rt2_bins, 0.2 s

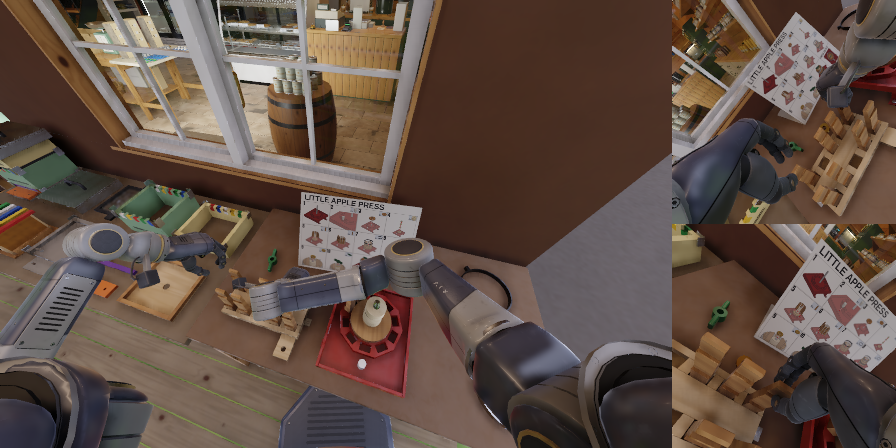R 408 116 134, -1 0 -100, 95 -32 -1, 14, tips 15 32 125, 23 60 126, 6 62 126, -10 40 67, -21 39 60. L 418 320 272, -1 0 -100, -71 71 0, 21, tips 15 -28 124, 24 -65 125, 6 -65 125, -10 -41 66, -21 -39 59. Base. Camera 111 1 800, 65 -2 -76, -2 -100 0

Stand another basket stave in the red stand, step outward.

0 128 128 126 128 128 128 255 128 132 128 128 124 128 128 125 128 128 128 128 128 128 128 128 128 128 128 128 128 197 128 128 128 128 128 128 128 128 128 128 128 128 128 128 128 128 128 128
